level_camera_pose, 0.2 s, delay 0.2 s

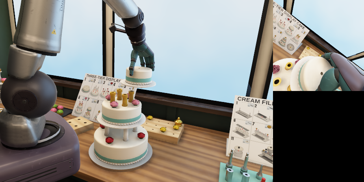R 14 161 841, -5 99 -9, 47 10 88, 96, tips 15 -15 120, 21 110 122, 4 107 125, -13 103 122, -28 103 103. Base. Camera 1343, 1 28 96, 100 -4 0
R504540460495599491547510588096t500500500i500500500m500500500r500500500l500500500 B500500500

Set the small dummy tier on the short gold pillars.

R486545461495599491545510589093t498507501i500489504m500493501l499500499
